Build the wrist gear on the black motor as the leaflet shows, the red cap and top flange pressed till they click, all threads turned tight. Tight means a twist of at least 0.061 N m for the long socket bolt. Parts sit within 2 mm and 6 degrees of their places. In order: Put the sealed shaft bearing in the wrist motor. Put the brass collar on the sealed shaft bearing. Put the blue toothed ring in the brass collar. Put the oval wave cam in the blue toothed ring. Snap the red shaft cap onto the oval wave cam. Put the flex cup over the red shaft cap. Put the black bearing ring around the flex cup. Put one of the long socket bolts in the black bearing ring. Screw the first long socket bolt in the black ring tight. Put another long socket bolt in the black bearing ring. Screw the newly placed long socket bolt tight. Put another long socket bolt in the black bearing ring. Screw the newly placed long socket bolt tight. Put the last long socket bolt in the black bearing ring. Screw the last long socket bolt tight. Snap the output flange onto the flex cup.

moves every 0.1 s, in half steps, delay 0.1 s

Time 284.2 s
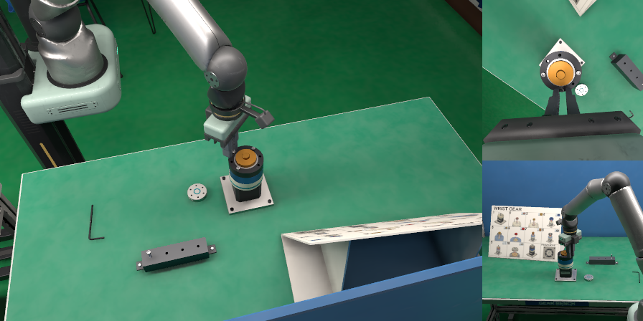C552 R493671390500600501460501408012e434562436

R501500496500436500500
hold
hold
R500500500
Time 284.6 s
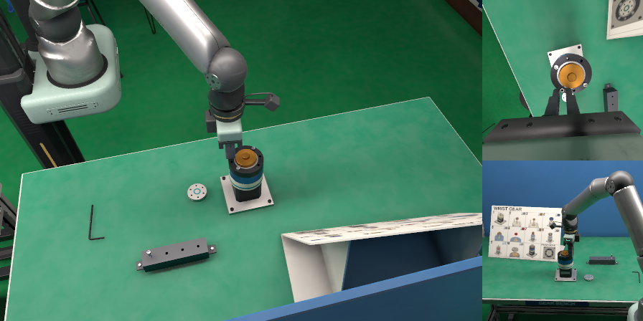C552 R493671390500600500509500400012e432562432

R499500501500508500488
R500500503500548500500
R500500506500590500500
R502500507500608500500e515498522
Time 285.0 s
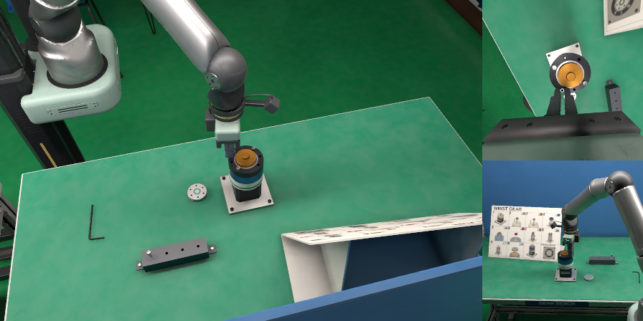C552 R493671390500600500483500401007e433562435

R503500506500610500500
R504500504500612500500
R504500504500604500500
R504500501500562500500
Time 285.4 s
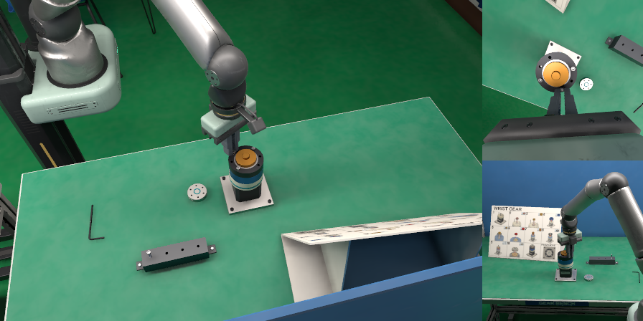C552 R494671391500600500420500440007e436562439

R500500500500512500510
R497500497500456500505
R494500497500410500500
R496500496500392500500
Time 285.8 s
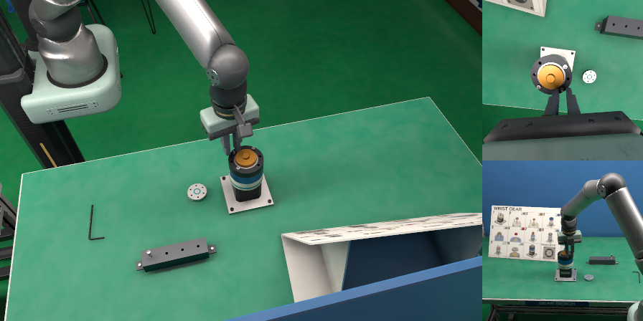C552 R494671391500600500414500450012e437562440

R497500494500388500500
R498500493500388500500
R498500493500396500500
R498500496500438500500
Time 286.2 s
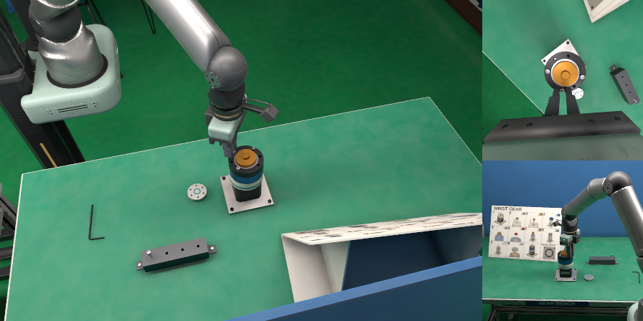C552 R493671390500600500481500402012e433562434

R500500500500488500488
R502500504500544500500
R502500507500590500500
R503500506500610500500
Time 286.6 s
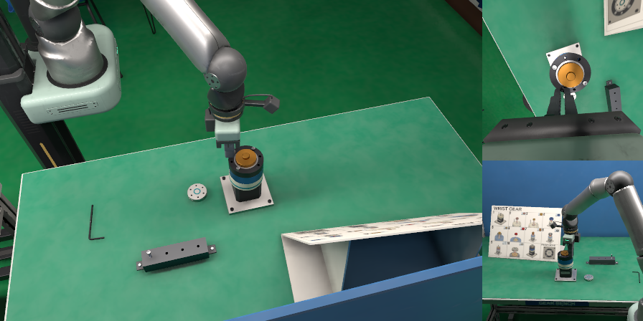C552 R493671390500600500494500400007e432562433

R504500507500612500500
R506500505500612500500e516502521
R506500503500602500500
R504498501500562500500
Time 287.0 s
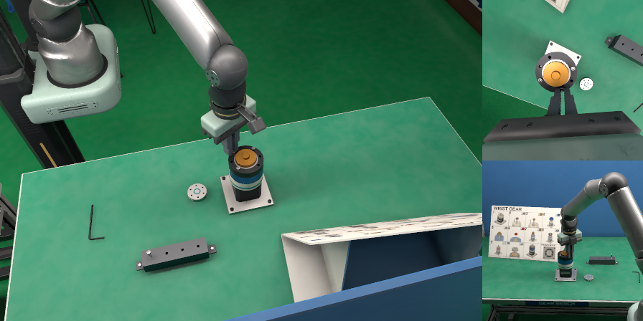C552 R494671391500600500420500440007e436562439

R501498499500514500510
R497500497500456500505
R494500497500410500500
R494500495500392500500
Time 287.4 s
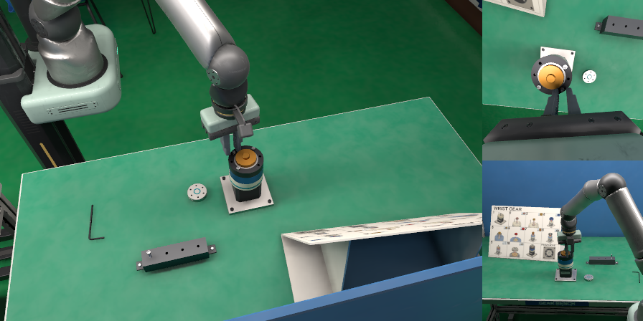C552 R494671391500600500414500450012e437562440

R496500493500388500500
R497500494500388500500
R497500494500396500500
R498500496500436500500
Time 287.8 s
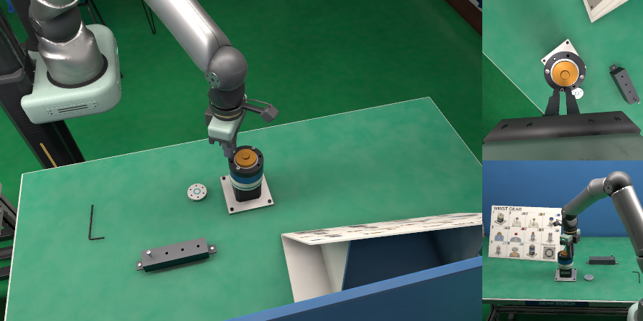C552 R493671390500600500481500402012e433562434

R501500499500486500488
R502500504500546500500
R502500507500592500500
R502500507500608500500
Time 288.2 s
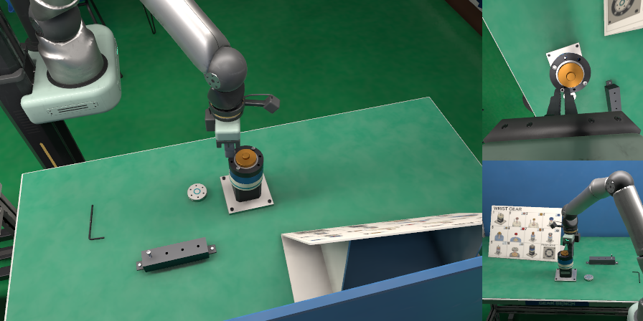C552 R493671390500600500493500400007e432562433

R504500507500610500500
R506500505500612500500
R506500503500604500500
R504500501500562500500
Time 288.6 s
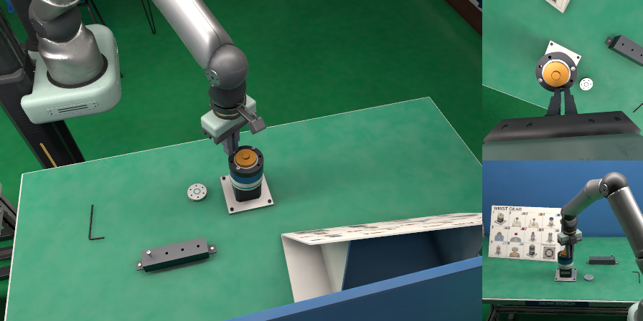C552 R494671391500600500420500439007e437562440

R500500500500512500510
R497500497500456500505
R496500496500410500500
R494500495500392500500
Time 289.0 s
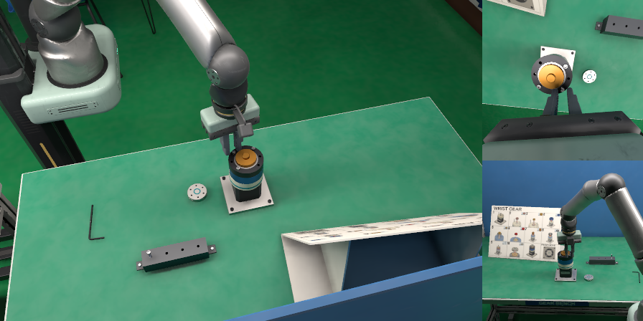C552 R494671391500600500414500450017e437562440

R496500496500388500500
R497500494500388500500e476500467
R498500493500398500500
R500500494500438500500
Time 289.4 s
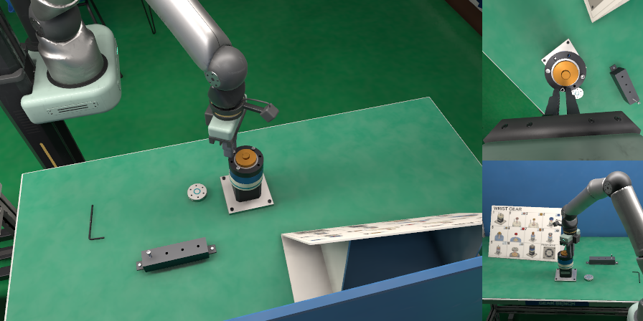C552 R493671390500600500481500402012e433562434

R500500500500486500488
R502500504500544500500
R500500506500592500500
R502500507500610500500
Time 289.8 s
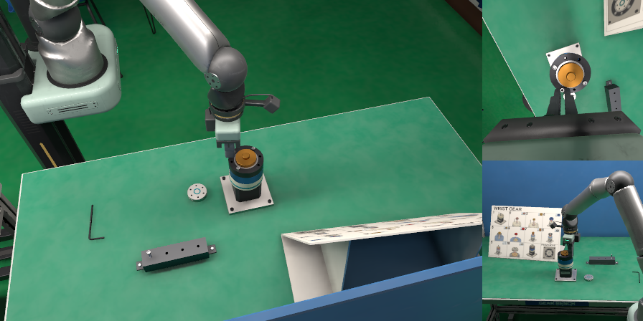C552 R493671390500600500494500400007e432562433

R503500506500612500500
R506500505500612500500
R506500503500602500500
R504500501500562500500
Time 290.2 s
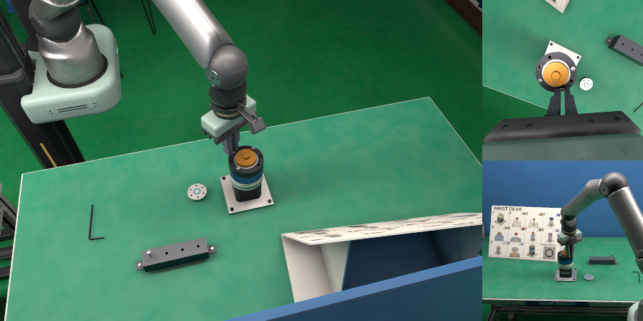C552 R494671391500600500420500440007e437562439

R500500500500514500510
R497500497500456500505
R496500496500410500500
R496500496500392500500
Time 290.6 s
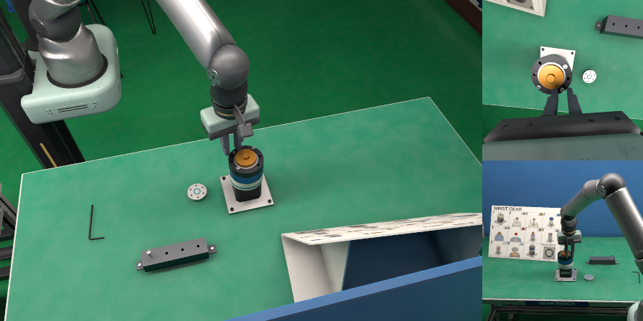C552 R494671391500600500414500450013e437562440

R496500496500388500500
R497500494500388500500
R498500493500396500500
R498500496500436500500
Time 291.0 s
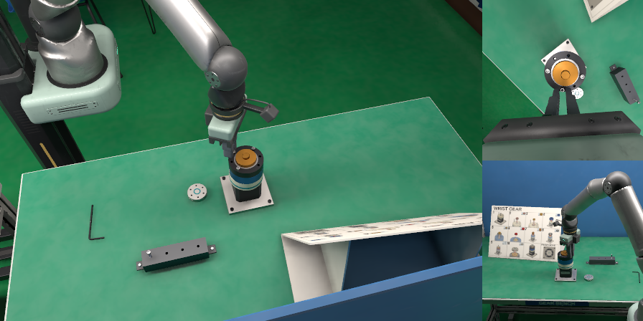C552 R493671390500600500481500402012e433562435

R500500500500488500488
R502500504500546500500
R502500507500590500500e510500515
R503500506500608500500
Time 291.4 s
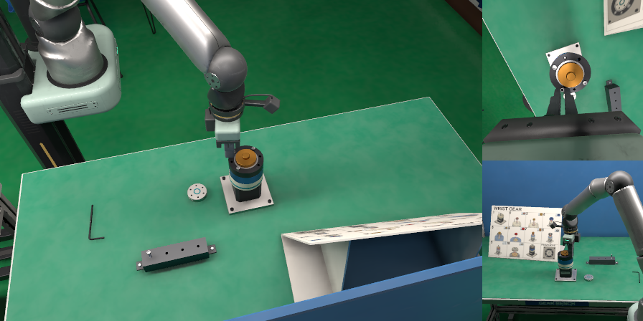C552 R493671390500600500493500400007e432562434

R504500507500612500500
R506500505500612500500
R506500503500604500500
R504500501500564500500
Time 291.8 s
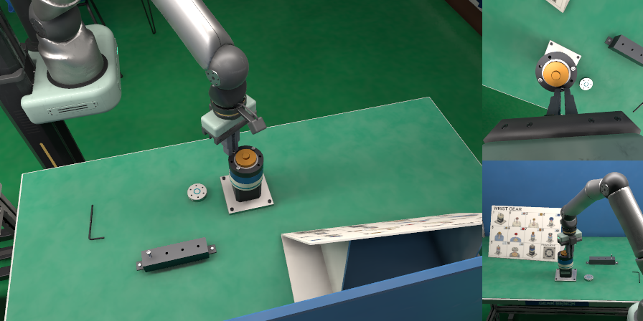C552 R494671391500600500421500439007e436562439

hold
R501500499499502499500
hold
hold
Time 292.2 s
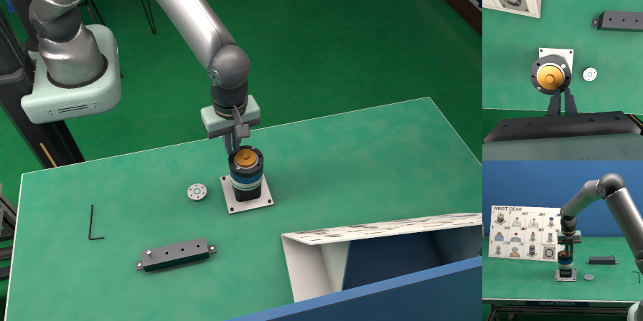C552 R495671392500600500407500464007e438562441

R497500497500452500510
R494500495500404500505
R494500495500390500500
R496498496500388500500
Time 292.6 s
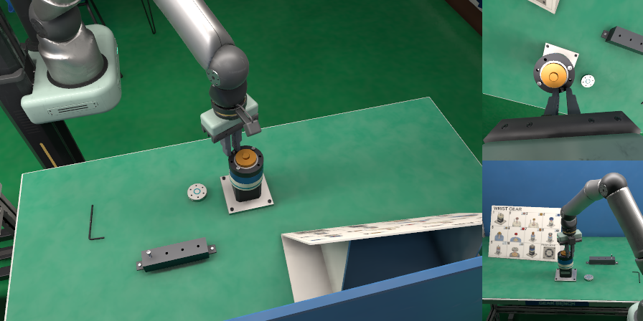C552 R494671391500600500425500433012e436562439

R497500494500388500500
R498500493500398500500
R500500494500438500500
R500500500500486500488
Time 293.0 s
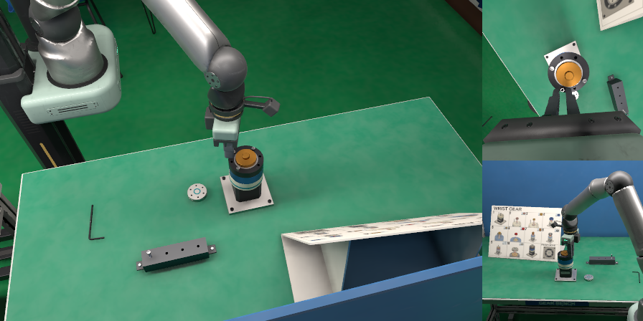C552 R493671390500600500505500400012e431562432

R502500504500544500500
R502500507500590500500
R503500506500610500500
R504500507500612500500
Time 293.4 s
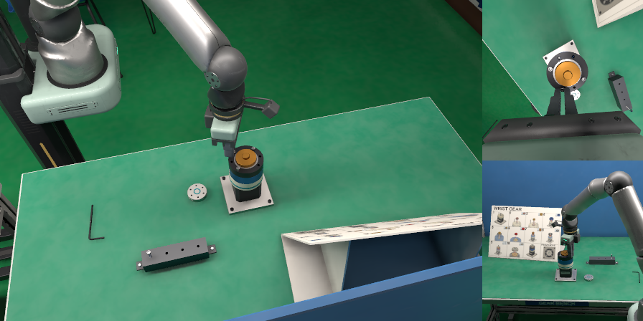C552 R493671390500600500474500404007e433562435

R506500505500610500500
R506500503500604500500
R504500501500564500500
R501500499500512500510
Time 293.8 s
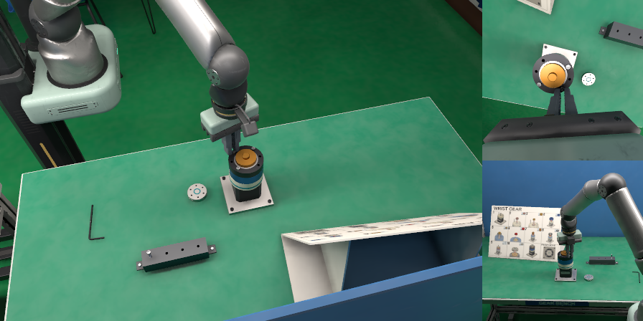C552 R495671392500600500408500461007e438562442

R497500497500456500505
R496500496500410500500
R494500495501390499500
R494500495501388499500e474498467
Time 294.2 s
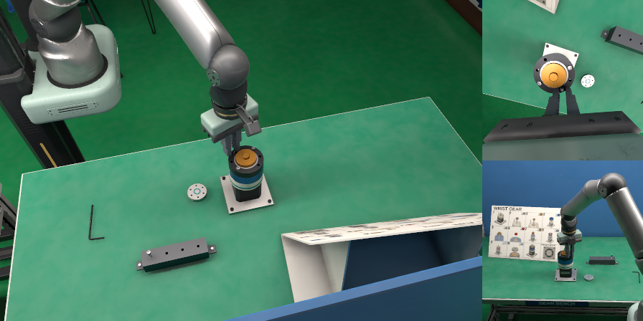C552 R494671391500600500425500433012e436562439

R497500494500390500500e476500467
R500500494500398500500
R501500496500436500500
R499500499500486500488
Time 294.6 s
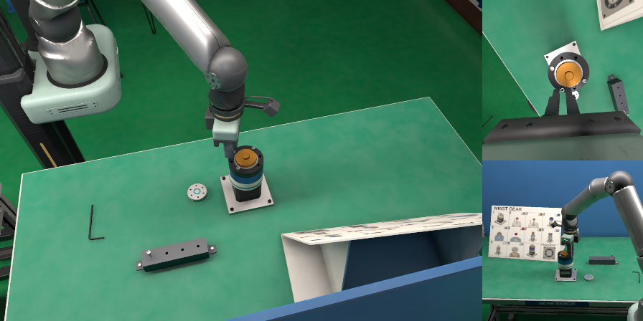C552 R493671390500600501500501400012e432562432

R500500503500546500500
R502500507500592500500
R502500507500608500500
R504500507500610500500
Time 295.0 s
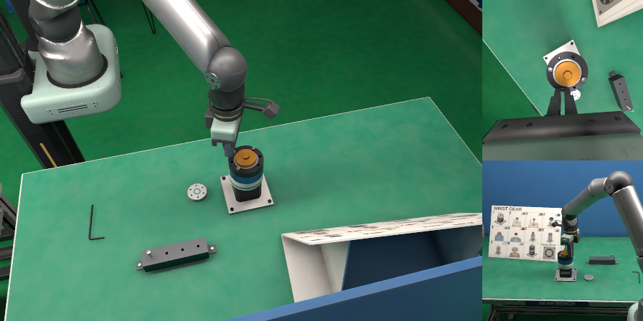C552 R493671390500600501473501404007e433562434

R504500504499612501500
R506500503499604501500
R504500501500564500500
R500500500500512500510
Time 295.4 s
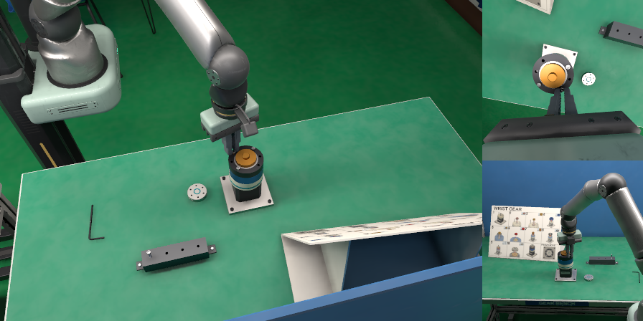C552 R494671391500600500410500456007e438562441

R497500497500454500505
R496500496500410500500
R496500496501392499500
R496500496501388499500
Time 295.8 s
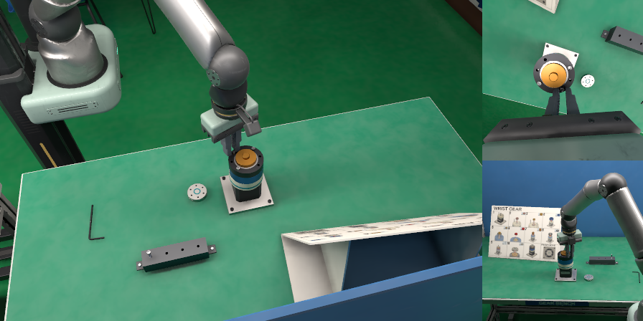C552 R494671391500600500433500426012e435562437

R496500493500388500500
R498500493500396500500
R501500496500438500500
R500500500500488500488
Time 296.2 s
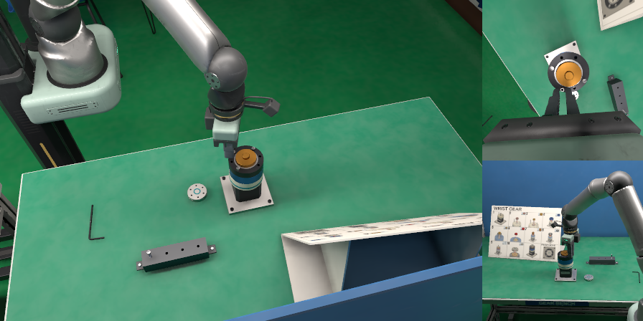C552 R493671390500600501500501400012e432562433

R502500504500544500500
R500500506500590500500
R502500507499608499500e513498524
R504500507500612500500
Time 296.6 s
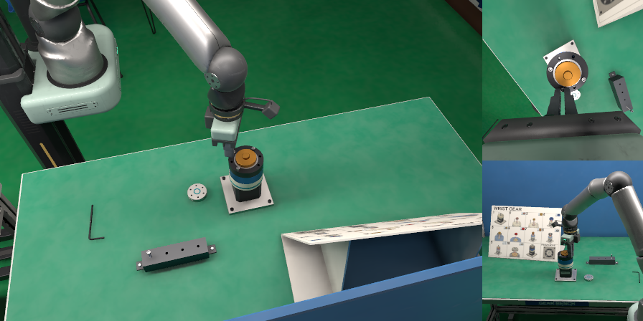C552 R493671390500600501474501404007e433562435

R506500505500612500500
R506500503500604500500
R504500501500564500500
R500500500500514500510
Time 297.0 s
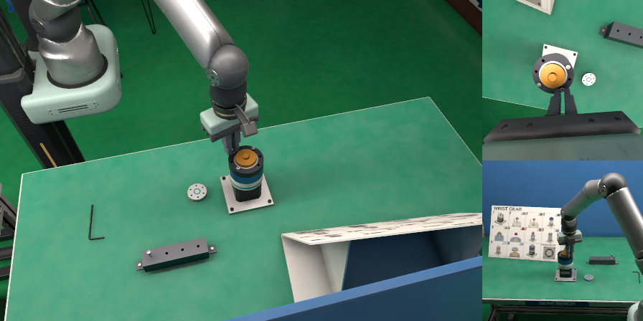C552 R494671391500600500410501456007e437562441

R497500497500454500505
R496500496500408500500
R494500495500392500500
R494500495500390500500
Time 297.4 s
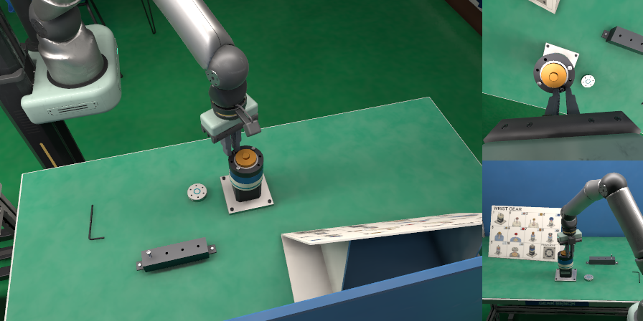C552 R494671391500600500426500433012e436562439

R497500494500388500500
R500498494500396500500
R501500496500436500500
R500500497500486500488
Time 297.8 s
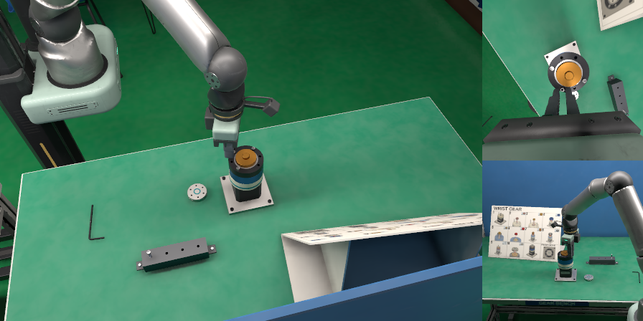C552 R493671390500600500500500400012e432562433

R500500503500546500500
R502500507500592500500
R502500507500610500500
R504500507500612500500
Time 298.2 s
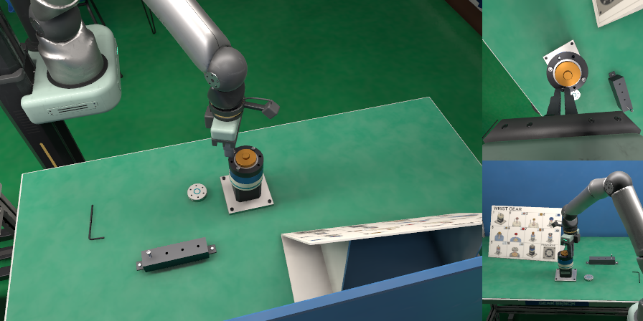C552 R493671390500600500473500404007e433562435

R504500504500612500500e516500521
R506500503500602500500
R504500501500562500500
R500500500500514500510
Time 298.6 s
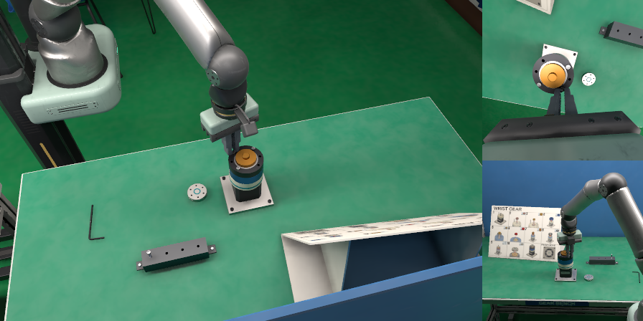C552 R494671391500600500411500455007e437562440

R497500497500456500505
R496500496500410500500
R494500495500390500500
R494500495500388500500
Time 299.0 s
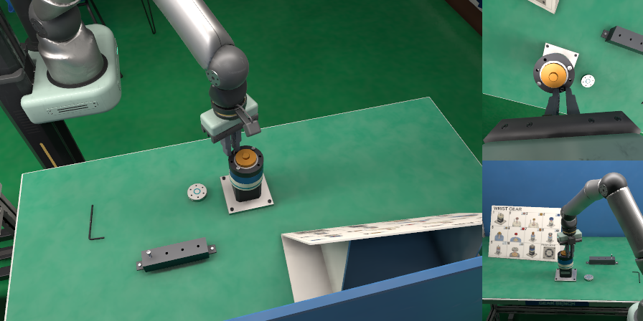C552 R494671391500600500425500434012e436562438

R497500494500390500500
R500500494500396500500
R500500494500436500500
R500500497500480500500
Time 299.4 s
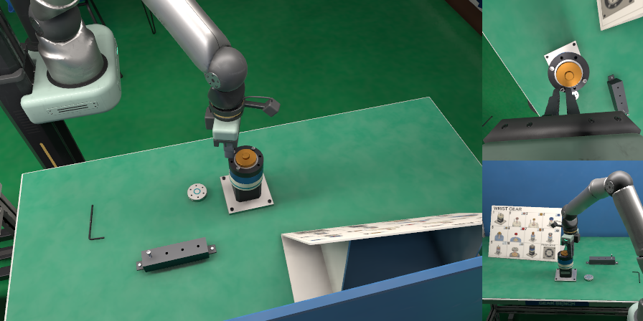C552 R493671390500600500500500400012e432562433

hold
hold
R500500503500548500488
R502500507500596500500
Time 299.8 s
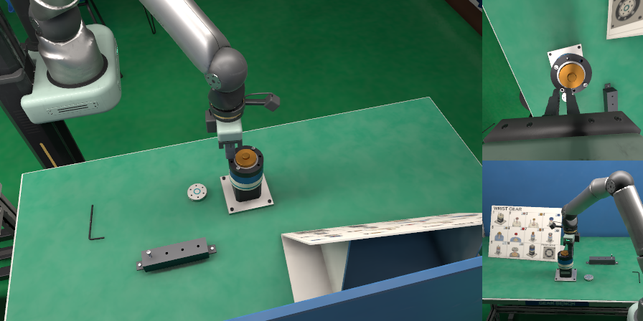C552 R493671389500600500509500400012e432562432

R503500508500610500500
R504498507500610500500
R506498505500612500500
R506498503500604500500
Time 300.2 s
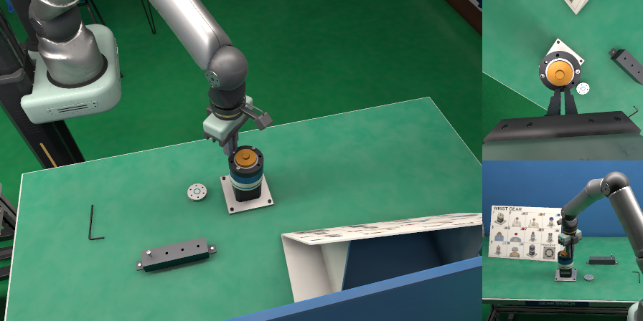C552 R494671391500600501436500423007e435562438

R504498501499564499500
R501498499499514499510
R497498497500456500505
R494500497500408500500
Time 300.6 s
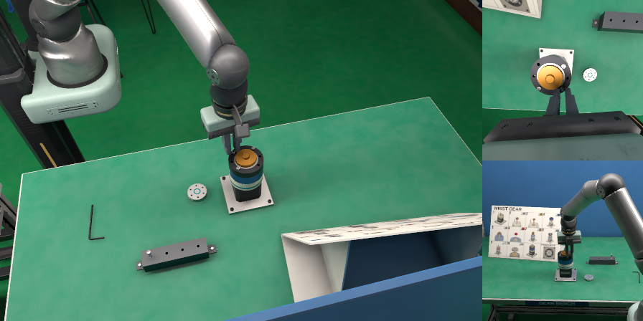C552 R495671391501600500407501462017e438562442

R494502495500390500500e475498468
R494500495500388500500
R497500494500390500500
R500500494500398500500
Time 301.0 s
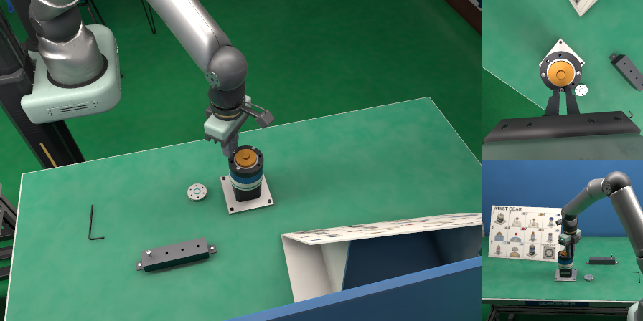C552 R493671390500600500460500408012e433562435

R500500494500436500500
R499500499500486500488
R500500506500546500500
R502500507500592500500
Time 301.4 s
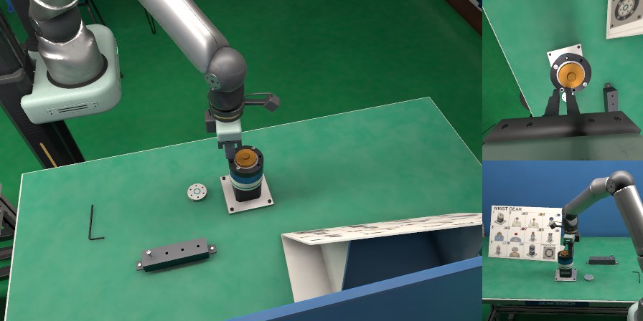C552 R493671390500600500507500400008e431562432

R504500507500608500500
R506500505500610500500
R506500505500610500500
R506500503500604500500
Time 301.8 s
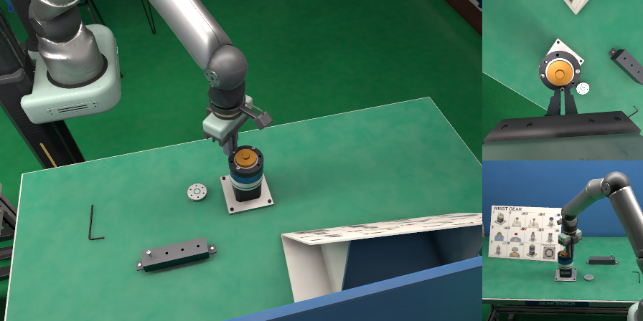C552 R494671391500600500428500431007e436562440

R504500501500564500500
R501500499500514500510
R497500497500456500505
R496500496500408500500
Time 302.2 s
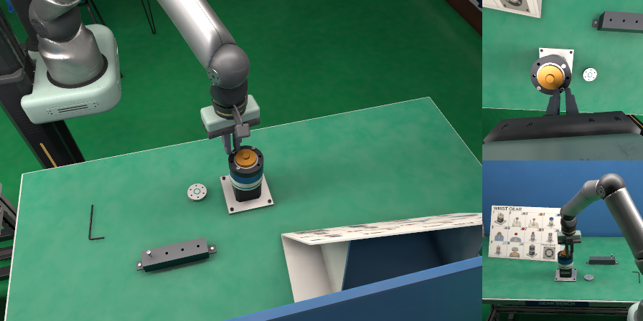C552 R495671391500600500407500462017e438562441

R494500495500390500500
R494500495500390500500
R497500494500390500500e476500467
R500500494500396500500
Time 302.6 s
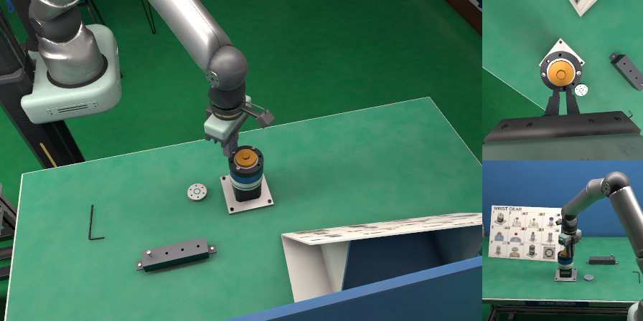C552 R493671390500600500460500408012e434562436

R500500494500436500500
R500500500500488500488
R502500504500546500500
R500500506500590500500
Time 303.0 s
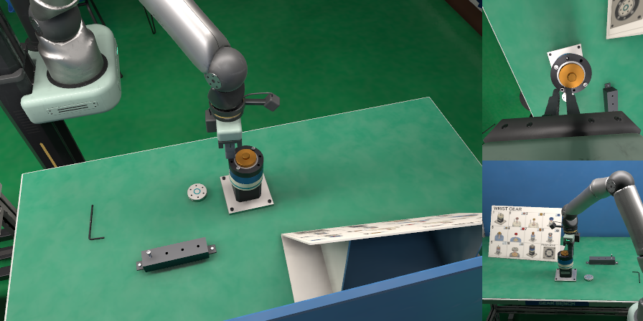C552 R493671390500600500507500400010e431562432

R502500507500608500500
R504500507500612500500
R506500505500612500500
R506500503500604500500
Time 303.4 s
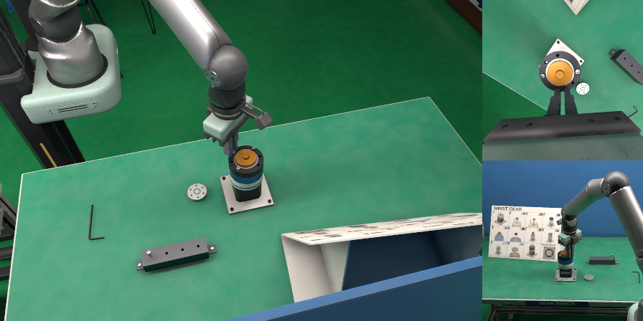C552 R494671391500600500435500424007e435562438

R504500501500562500500
R500500500500512500510
R497500497500456500505
R496500496500410500500
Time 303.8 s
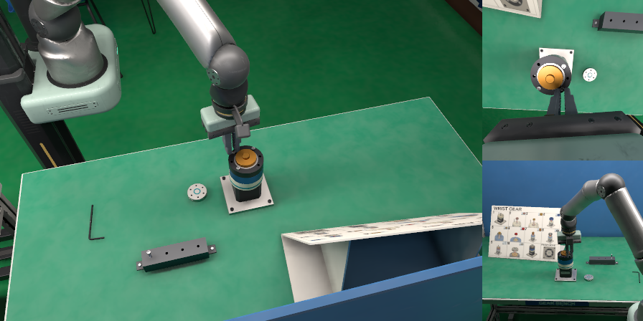C552 R495671392500600500408500462016e438562441

R494500495500392500500
R494500495500388500500
R497500494500388500500
R500500494500396500500
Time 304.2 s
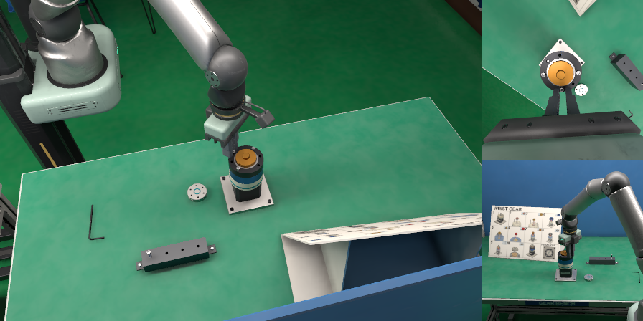C552 R493671390500600500460500408012e434562436

R500500497500436500500
R500500500500488500488
R500500503500546500500
R502500507500590500500
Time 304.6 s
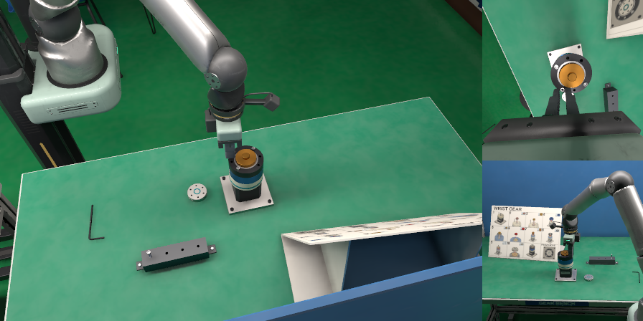C552 R493671390500600500507500400007e432562433

R503500506500608500500e515500522
R504500507500612500500
R506500505500612500500
R506500503500604500500
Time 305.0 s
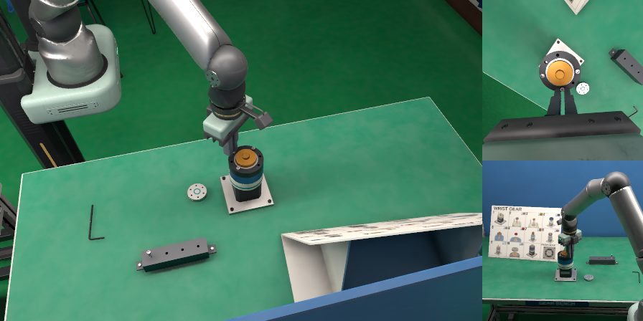C552 R494671391500600500435500424007e435562438

R504500501500564500500
R501500499500512500510
R497500497500454500505
R494500497500410500500
